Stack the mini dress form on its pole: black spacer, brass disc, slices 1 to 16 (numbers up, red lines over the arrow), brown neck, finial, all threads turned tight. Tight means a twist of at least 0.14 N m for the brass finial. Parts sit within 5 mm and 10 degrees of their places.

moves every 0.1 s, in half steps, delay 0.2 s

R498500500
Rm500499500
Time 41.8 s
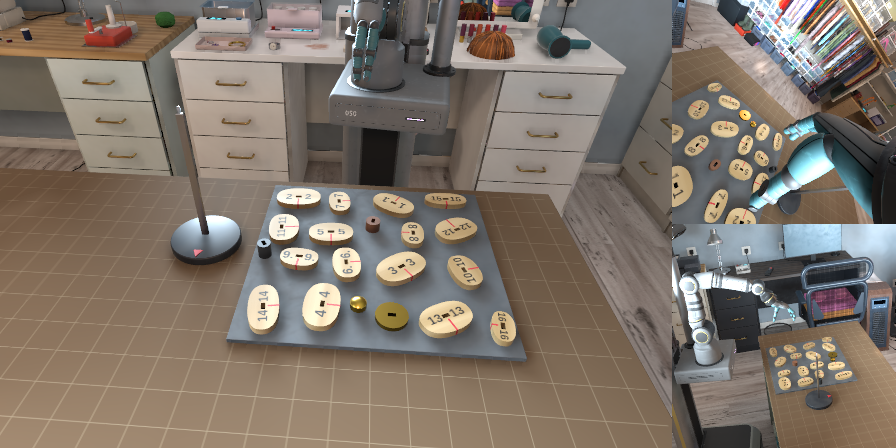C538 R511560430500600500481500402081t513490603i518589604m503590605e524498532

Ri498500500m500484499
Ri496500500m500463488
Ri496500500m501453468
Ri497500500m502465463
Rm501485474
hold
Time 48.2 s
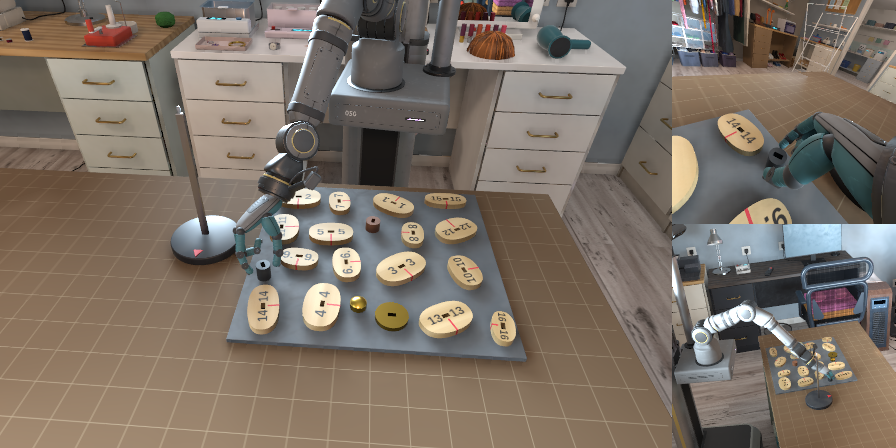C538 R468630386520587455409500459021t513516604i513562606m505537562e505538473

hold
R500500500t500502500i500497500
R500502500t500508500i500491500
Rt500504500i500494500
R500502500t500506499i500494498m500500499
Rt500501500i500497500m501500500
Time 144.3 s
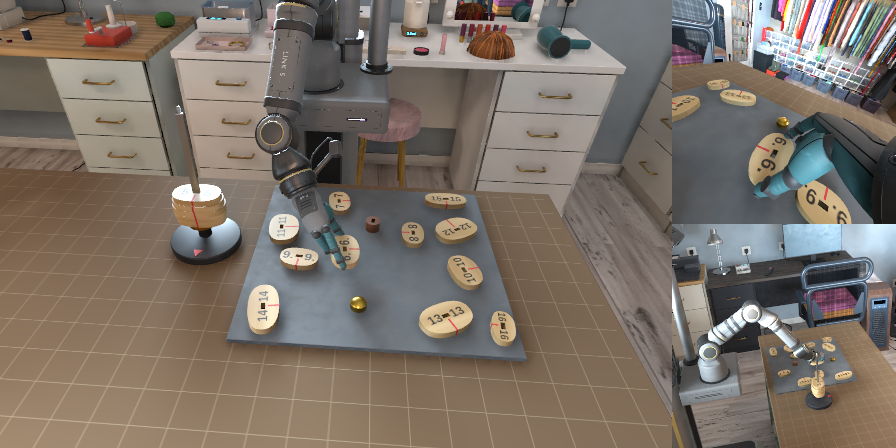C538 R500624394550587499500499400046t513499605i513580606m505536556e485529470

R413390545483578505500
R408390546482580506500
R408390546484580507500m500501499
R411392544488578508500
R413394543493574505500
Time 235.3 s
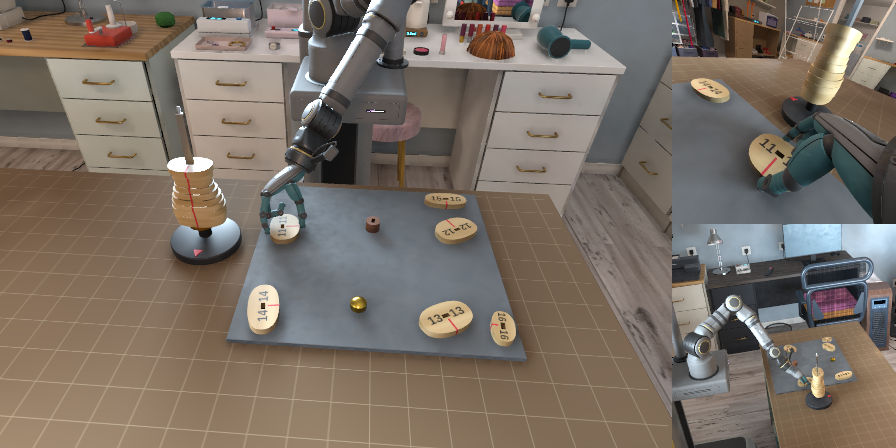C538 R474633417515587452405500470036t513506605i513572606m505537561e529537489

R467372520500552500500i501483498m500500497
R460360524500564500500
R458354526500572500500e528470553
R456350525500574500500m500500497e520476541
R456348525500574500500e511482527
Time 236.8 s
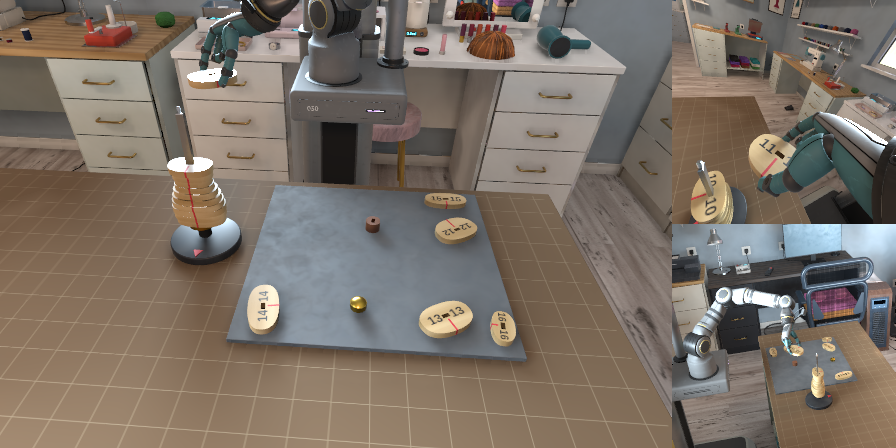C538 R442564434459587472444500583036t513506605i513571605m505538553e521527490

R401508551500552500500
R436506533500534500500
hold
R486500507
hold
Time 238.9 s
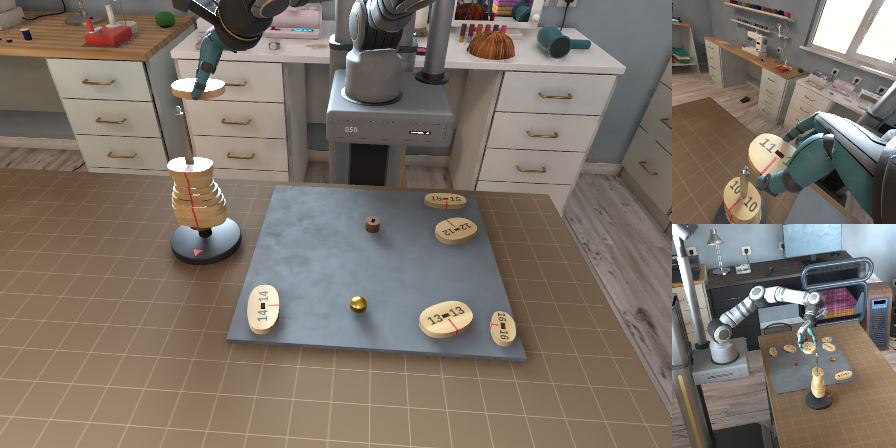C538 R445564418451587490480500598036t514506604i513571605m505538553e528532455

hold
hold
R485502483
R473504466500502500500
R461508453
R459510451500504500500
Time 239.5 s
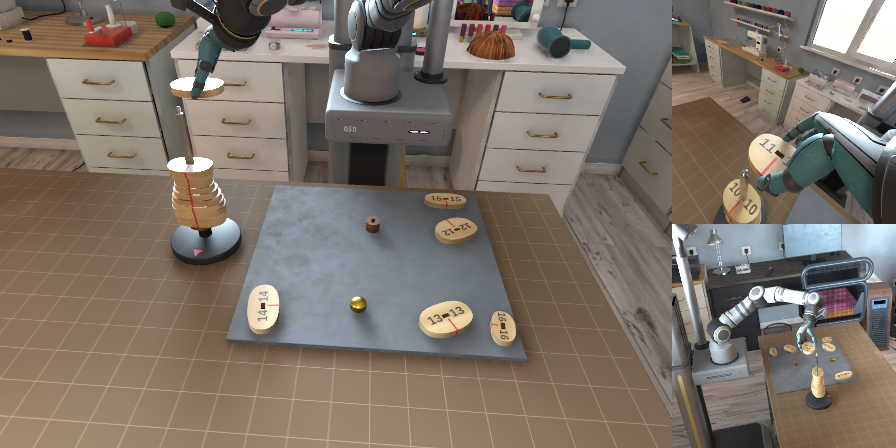C538 R445564418451587490480500598036t514505604i513571605m505538553e528532454

R471512465
R482512480
R491512492
R497512497
R498512500
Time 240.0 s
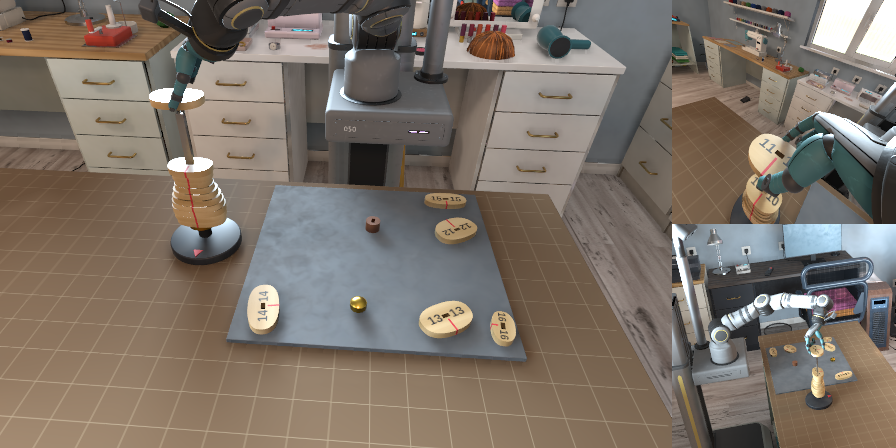C538 R438566410451587491482500598036t514505604i513571605m505538553e514539451

R500512500
R500510500
hold
Rt499517499
hold
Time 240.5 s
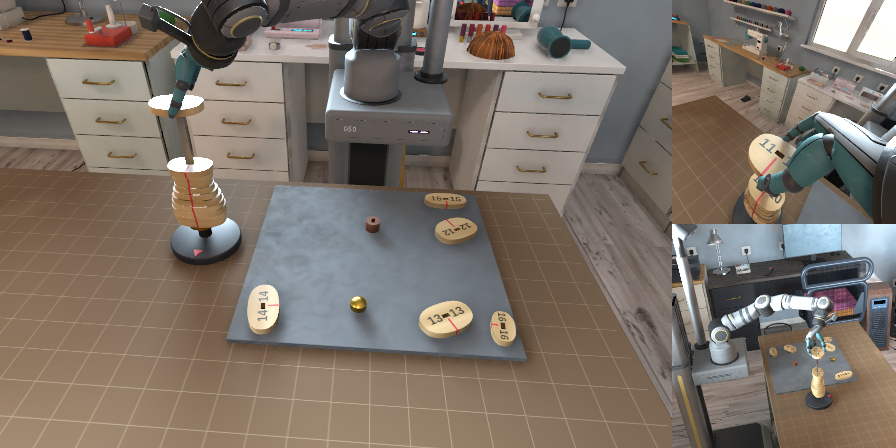C538 R438568410451587491481500598036t514505604i513571605m505538553e515539451

hold
R500504500
R500510500
R500514500
R500516500
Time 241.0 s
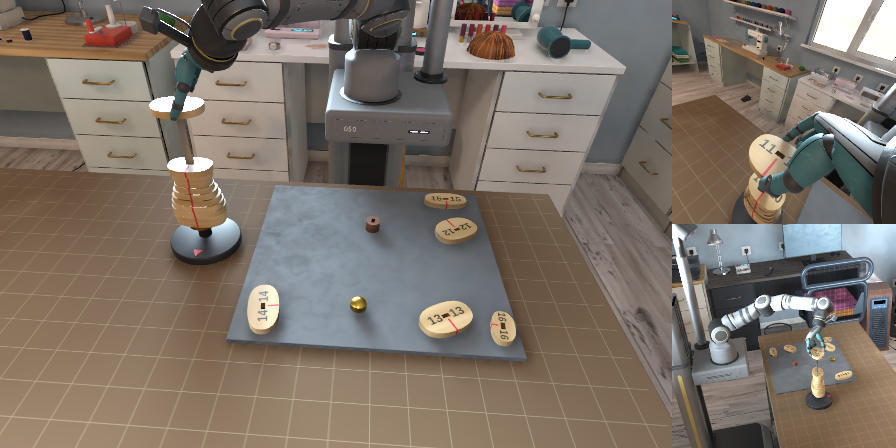C538 R438569410451587491481500598036t512505604i513571605m505538553e515539450

R498518500t502517499
R498520502
R500524502
R500532502
R500548500
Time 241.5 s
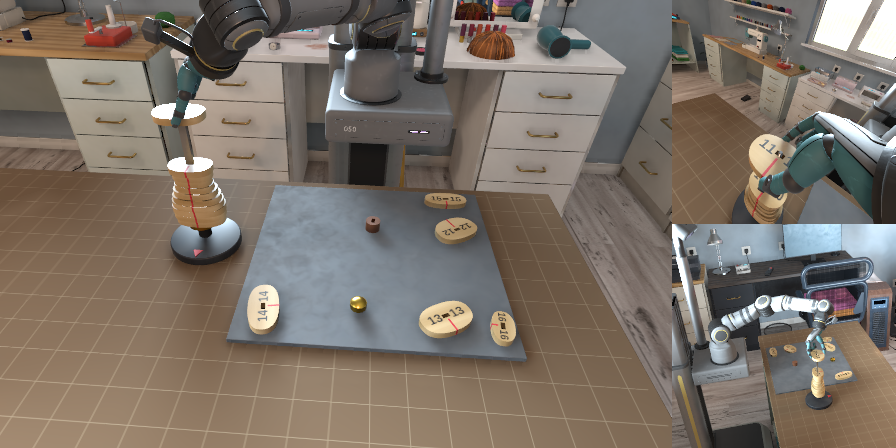C538 R438572410451587491481500598036t512505604i513571605m505538553e516540450

R500566500
R500580500
R500584500
R500570500
R500550500
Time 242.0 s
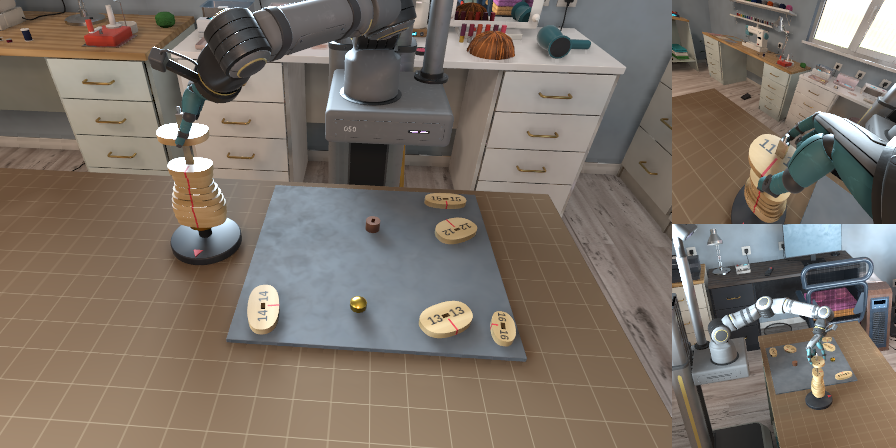C538 R438583410451587491482500598036t513505604i513571605m505538553e518544449

R500532500
R500522502
R500514500
hold
hold
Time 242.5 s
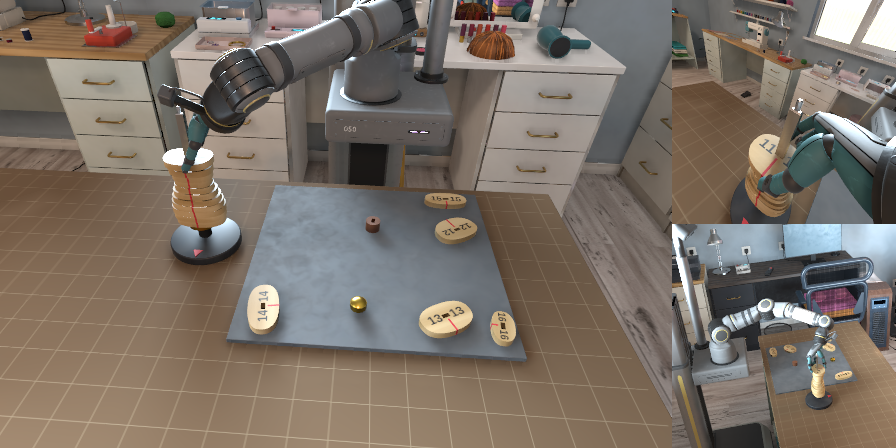C538 R438592410451587491482500598036t513505604i513571605m505538553e519547448

hold
R498498500t501513499i500488499
R500494500t500504500i500496500
R502478500t500499500i500501500
R512460502t500499500
R540448502500498502500t500498500i500501500
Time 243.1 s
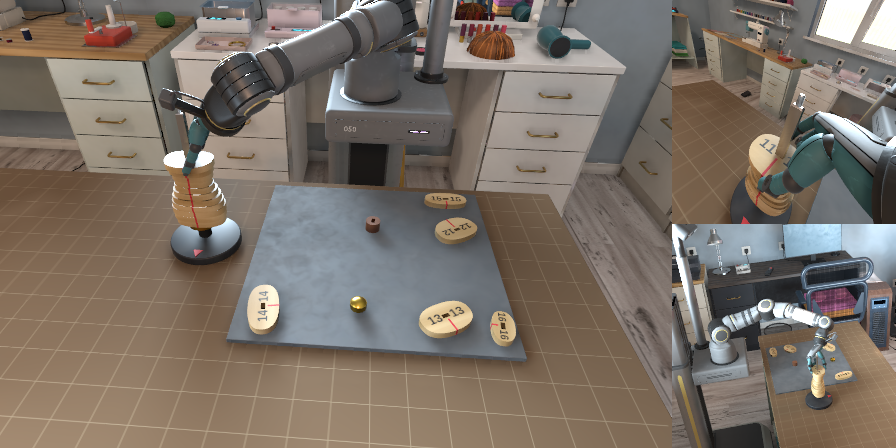C538 R438592410451587491482500598038t513505604i512572605m505538553e519547448

R570446498499490504500t500498500i500502500
R582456472498470508500t500495500i500506500m500500502
R574470442496446511500t500494500i500509500m500499505
R557484414492426517500m500499506e590484527
R544494399490412518500m500499506
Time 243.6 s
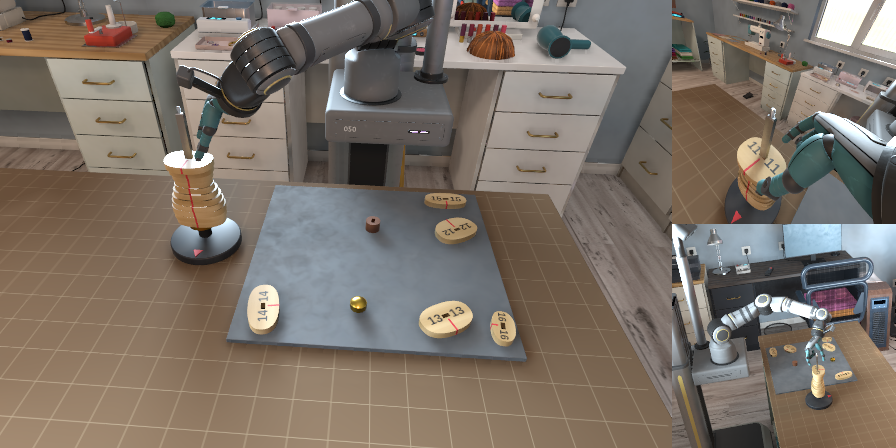C538 R447584408450585486474500597045t512500604i513577605m505537554e531540451

R542502400488406520500m500500504
R543510413484404519500m500500503
R554520436480402516500
R564526458479402514500
R579534486477402512500
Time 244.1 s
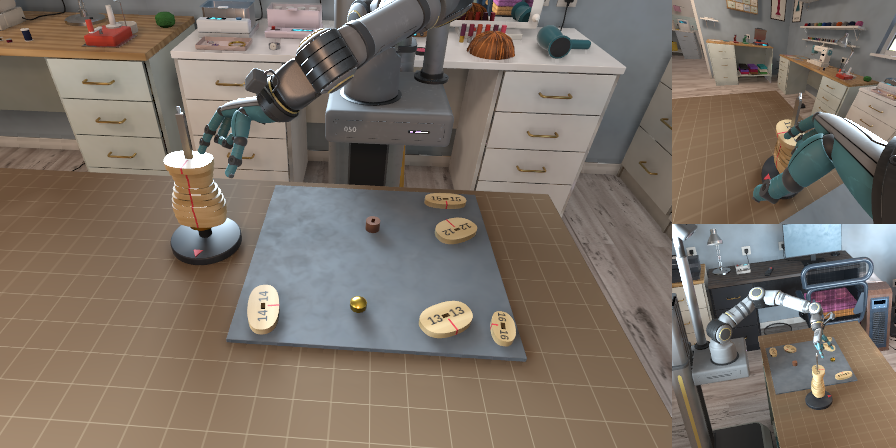C538 R456583389458578453426501568050t512497604i513582605m505536562e545536458

R588542508476402509500
R597548527476402505500
R602554538479402504500
R608554541482402500500e425414543
R612552542486400497500e417434523
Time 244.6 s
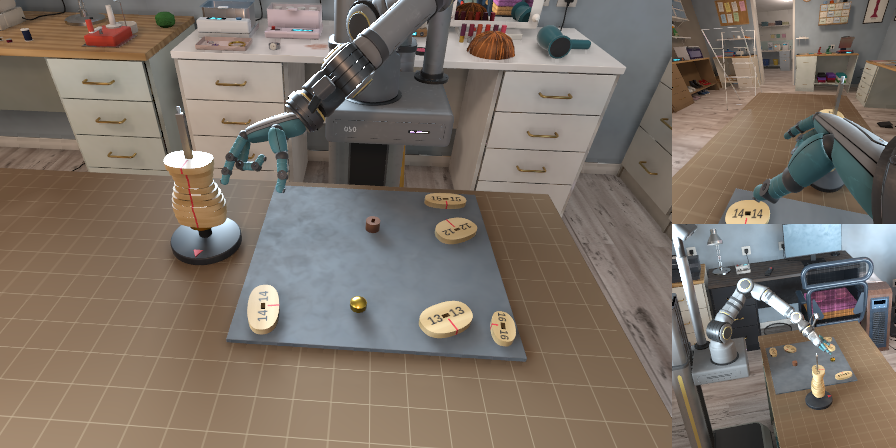C538 R473590387493567426401500510050t512497604i513582605m505536562e549522471

R614550541493400496500
R614548541498400498500
R614550541504400501500
R612550540509400504500e465510472
R613550538512400509500e482520470
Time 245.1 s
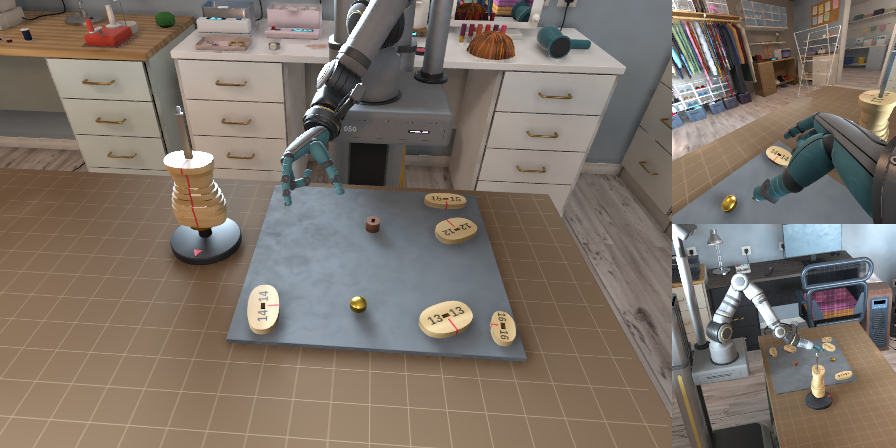C538 R492599394535562430411499455050t512497604i513582605m505536562e539514474

R613550536515400515500e498526469
R613550536514402521500e510528473
R611550536513402527500e520528476
R613550534510402531500e527530479
R613548534506402530500e534530483
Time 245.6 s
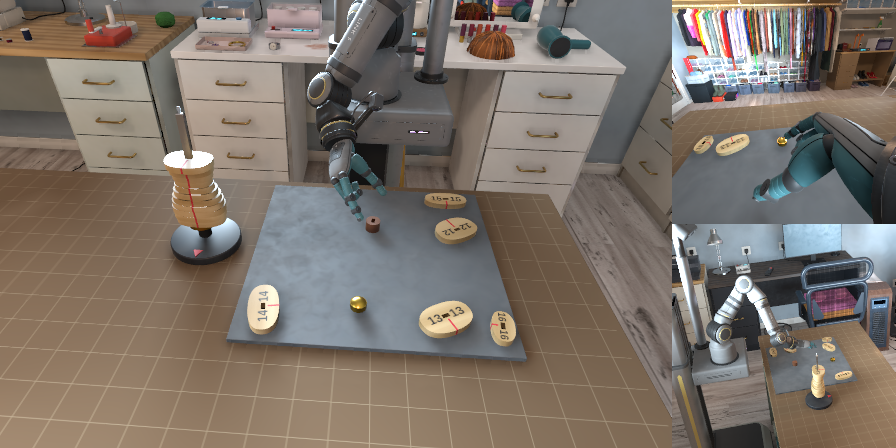C538 R515608402564570468456499410050t512497604i513582605m505536562e535517469

R615550535502402529500e540534486
R617550537499402526500e541536488
R619550537495404522500e543540489
R615548537495406515500e541542488
R600542531496418509500e537542487
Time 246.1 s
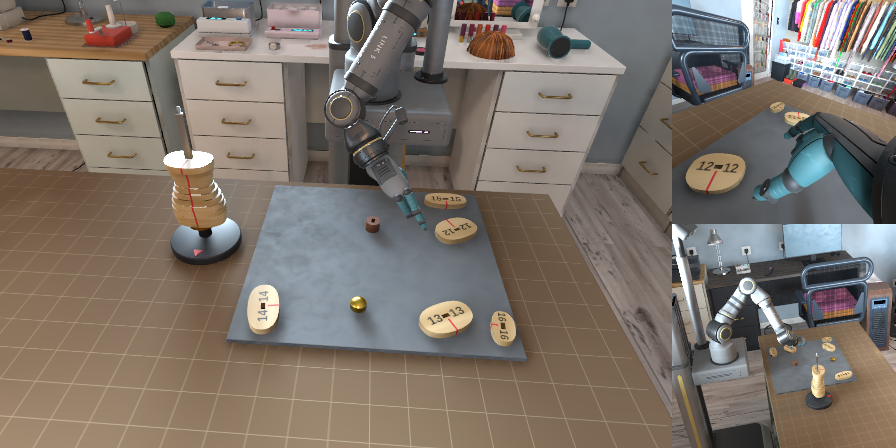C538 R540619411554583513524500403050t512497604i513582605m505536562e543524465

R580534527497434505500
R551522519500456502500
hold
hold
hold
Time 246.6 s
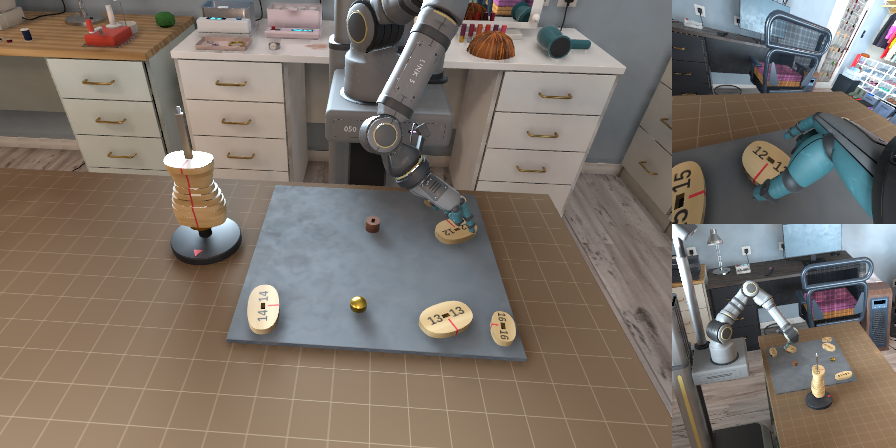C538 R555626417538587532564500423050t512497604i513582605m505536562e549529464

R500500500
hold
R500502500t500501500i500499500
R498512498t500505501i500495501
R498522498t500501500i500499500
R498532498
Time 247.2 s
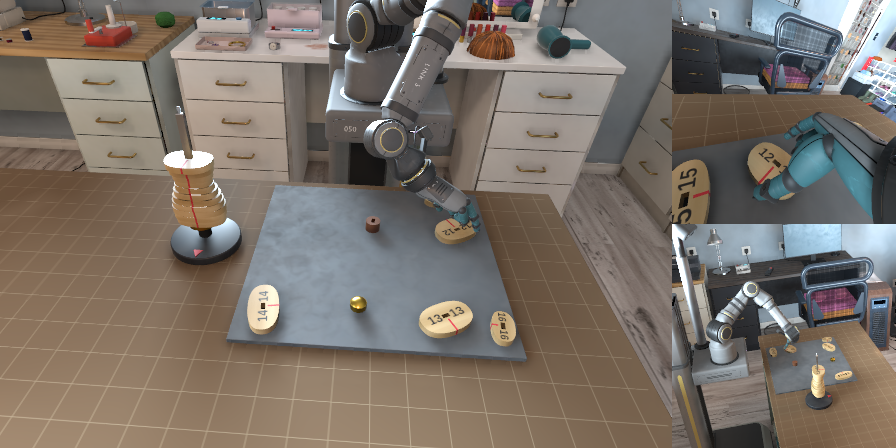C538 R557627418537586534567500426048t513498605i513580606m505536562e549530463

R498534500
R500526500
hold
R498506500
hold
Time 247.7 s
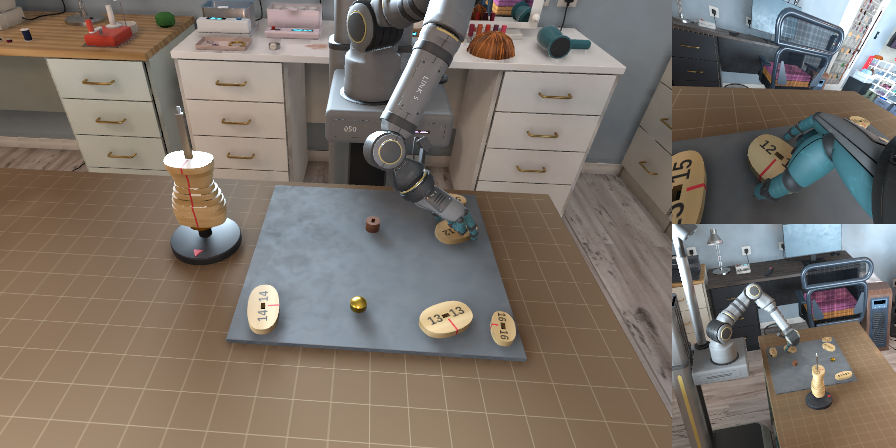C538 R557632417537586534567500426048t512498604i513581605m505536562e549534461

R498500500
hold
Rt500503500i500497500
R500500500t500509500i500492500
R498502500t500506500i500495500
Rt500505500i500495500m500500499
R498502500t501511500i501490500m500500498
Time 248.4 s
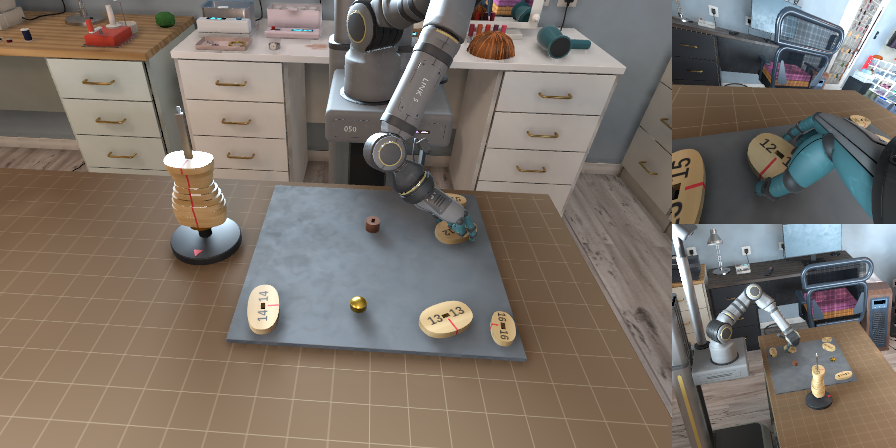C538 R557633417537586534567500426040t513504604i513575605m505536562e549534461

Rt501517499i501483499m500500497
R500498500m500500497
R500480500t500518499i501482499m500500497
R500458500500506500500m500500497
R498422500500524500500
R498394500500544498500m500500497e496406575
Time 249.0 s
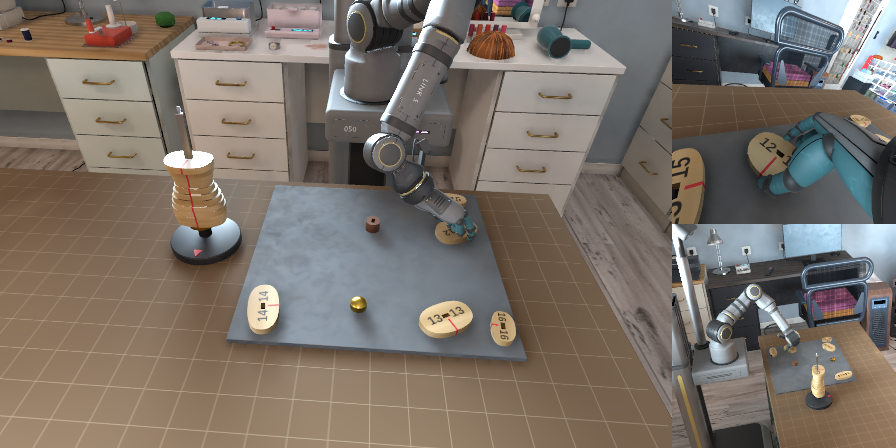C538 R557632417537587534567500426037t513506605i513573605m505536558e549533462

R499368496501564496500e486384603
R502354492501578494500e471374629
R502348488502586490500m500501498
R505346485503590486500
R506348483503592484500
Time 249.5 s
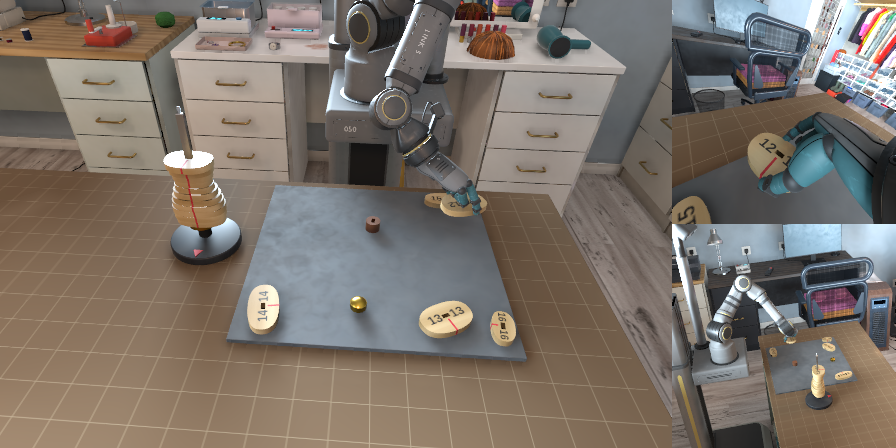C538 R557611416547586520540500408037t512505605i513573605m506537555e546512480

R506354481501590484500
R501376484501578486500
R495404487501564488500e379482568
R490424490500554490500e430494551
R488434489499548494500e467498542
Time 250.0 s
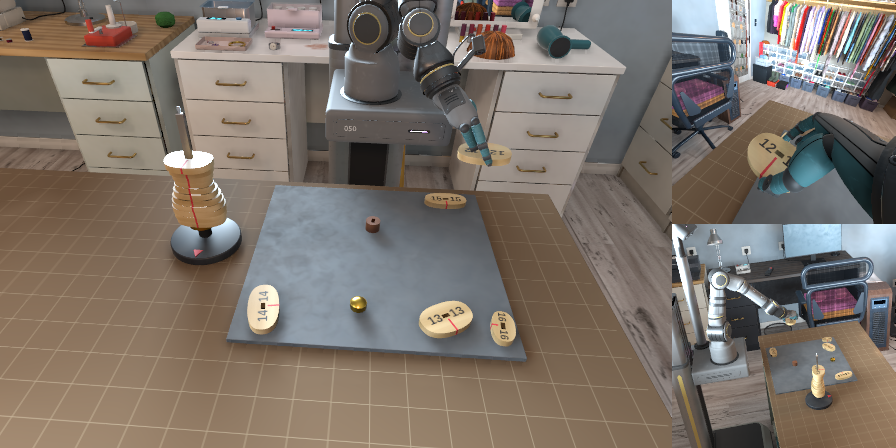C538 R559585412557582492488499401037t512505605i513573605m505537553e524499501

R476432487497556493500e479500543
R456428487495570493500e481500541
R425432486493584492500
R397444486493592494500
R374462488493592496500
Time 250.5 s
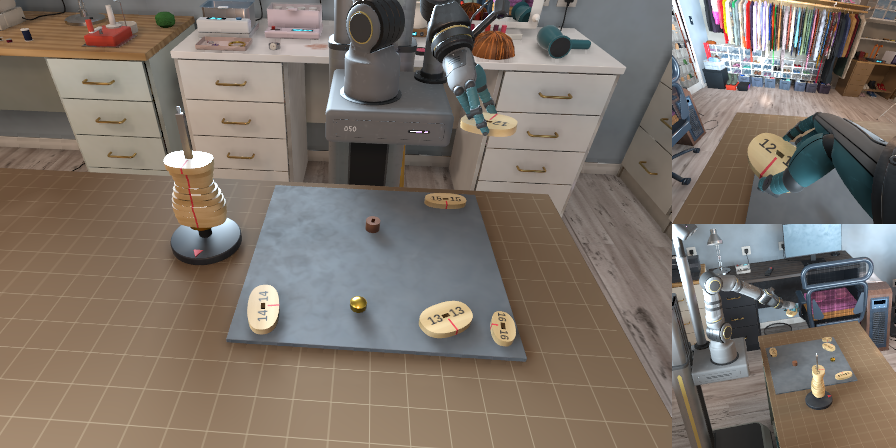C538 R555570409554578468448501414037t512505605i513573605m505537553e513498512

R359478491497590497500
R352490495498588500500
R349496501500586500500
R347500506502586502500t502518499
R348502513505586503500
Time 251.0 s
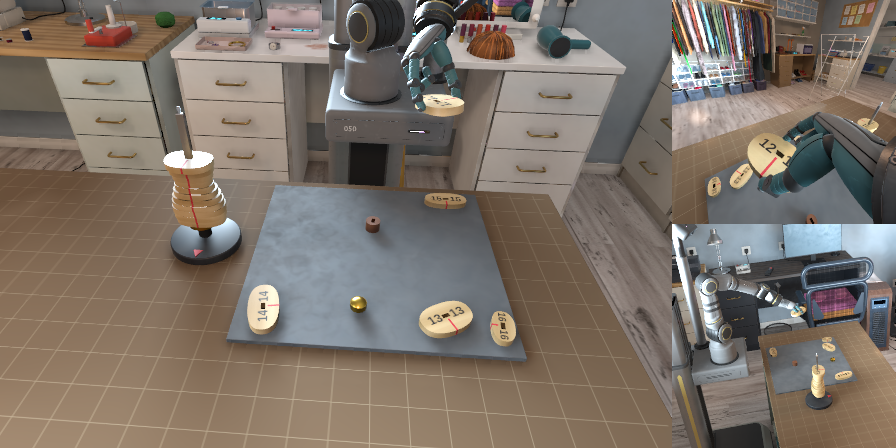C538 R530564406529575441410501457037t512505605i513573605m505537553e513498513

R349500517508586502500
R348502523510586500500
R349500527513588499500
R349500529515590497500
R351500530515590495500
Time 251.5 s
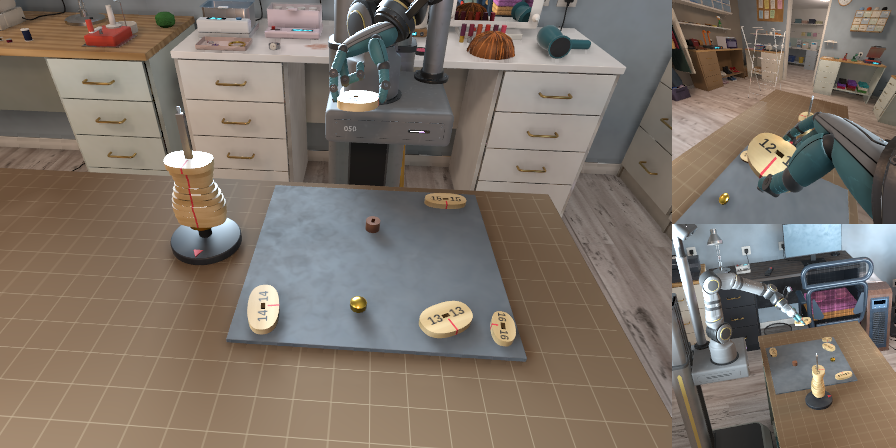C538 R504564408497577436400501506037t513506605i513573605m505537553e516498509

R353500530515592495500
R355500529514592493500e533528394
R355500527512592492500
R357498521508592491500
R356496514506592493500
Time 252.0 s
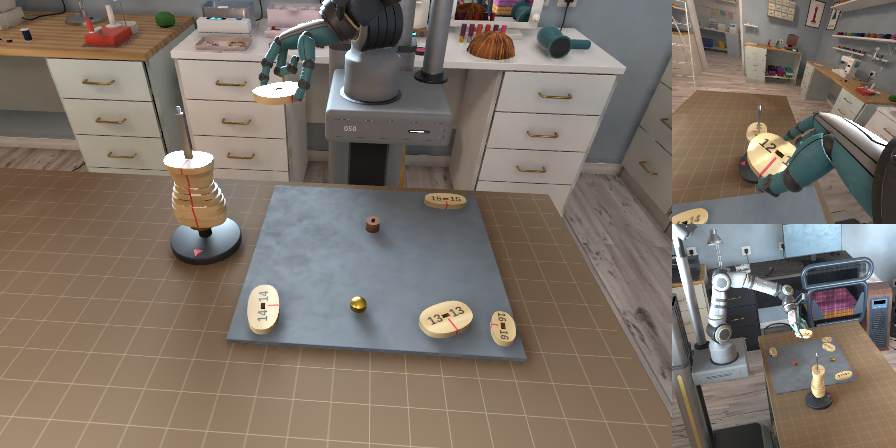C538 R472564415465584458424501565037t513506605i513573605m505537553e523502490

R365498508503584495500
R383500504503572497500
R414502500500552498500
R449502499500530500500
hold
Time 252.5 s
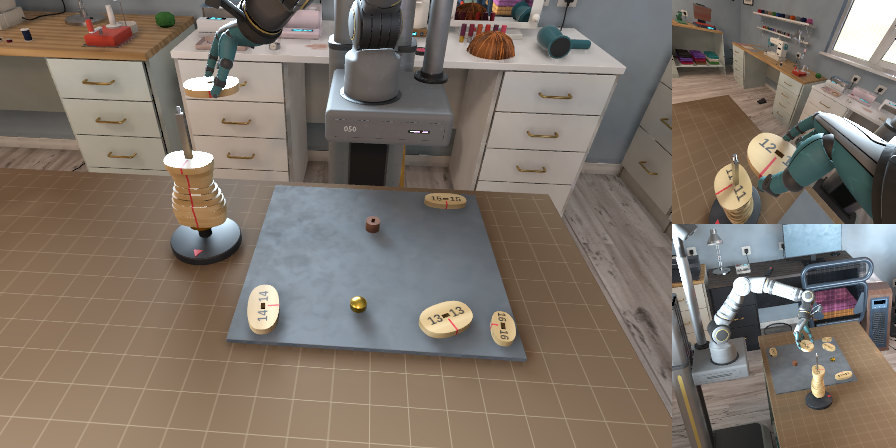C538 R446564419452587486471500596037t513506605i513573605m505537553e517516466

hold
hold
R498498500
hold
R494500491
R490502471500502500500
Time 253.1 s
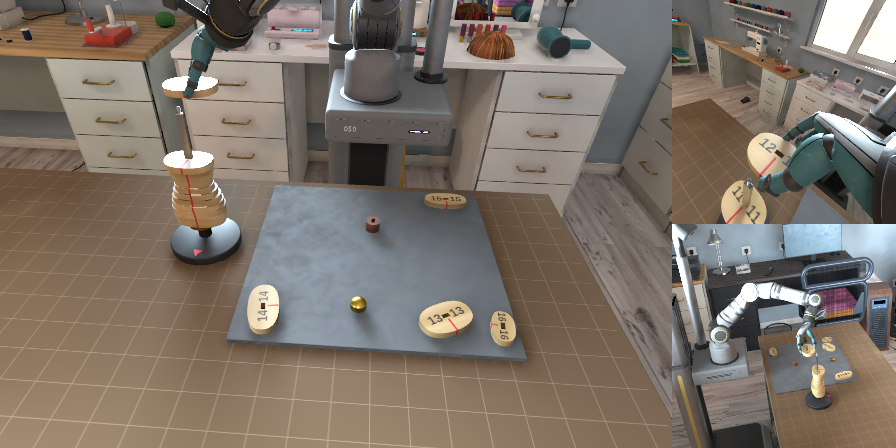C538 R442564419451587490480500598037t513506605i513573605m505537553e515519464

R483506454
R479508442500504500500
R482510449
R489512467
R493512484
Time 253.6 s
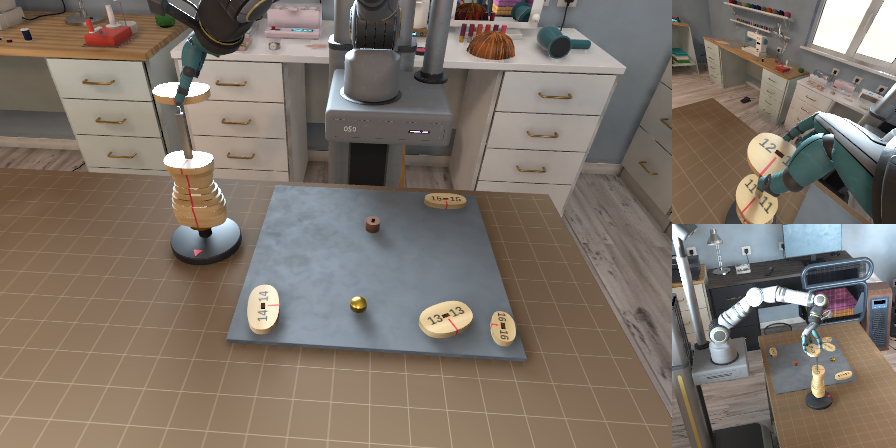C538 R440565412451587491481500598037t513506605i513573605m505537553e511524459

R497512493
R498512498
R500514500
R500512500
hold
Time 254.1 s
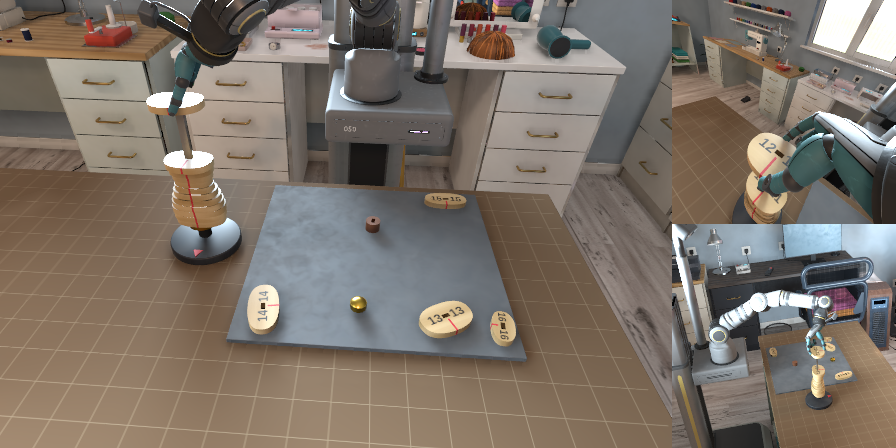C538 R438567409451587491482500598037t513506605i513573605m505537553e508530456

hold
hold
hold
R500504502
R500510502
R500514500
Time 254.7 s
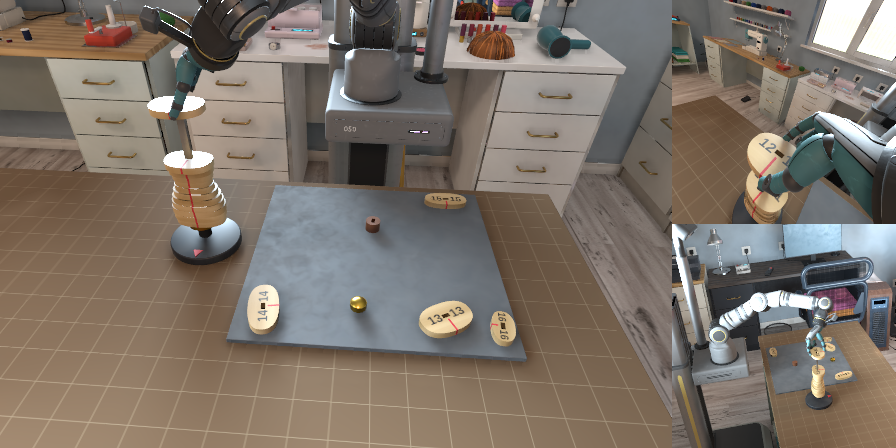C538 R438569409451587491482500598037t513506605i513573605m505537553e508530456

R500518500
R500518500
R500520500
R500524500
R500532500
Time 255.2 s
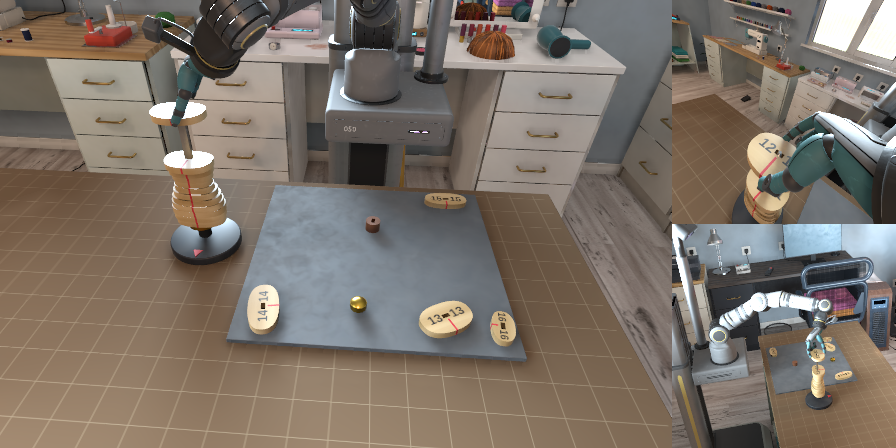C538 R438572409451587491482500598037t513505605i513573605m505537553e508531456

R500548500
R500564500
R498572500
R498570502
R500552502
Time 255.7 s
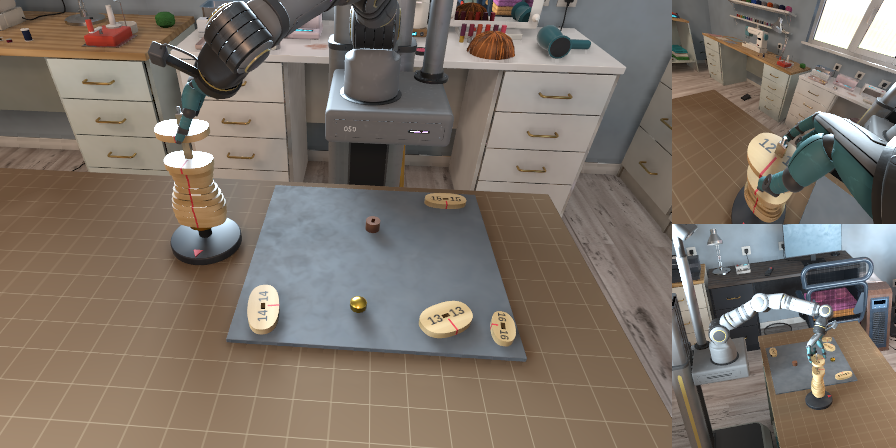C538 R438581409451587491481500598037t513506605i513573605m505537553e509533454

R500534502
R500522500
R500516500
R500512500
hold
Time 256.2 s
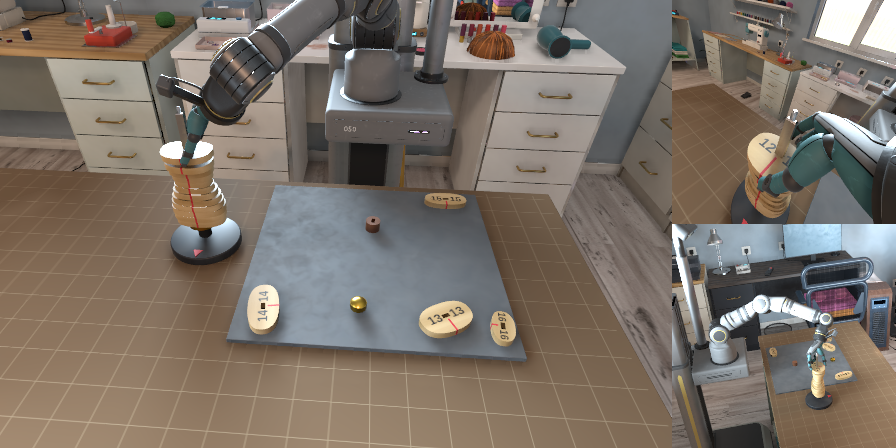C538 R438589409451587491482500598037t513505605i513573605m505537553e510535453

hold
hold
R498498500t501513499i501487499
R500494500t500505500i500496500
R504478499500496500500t500499500i500501500
R513462495500488500500t500499500i500501500
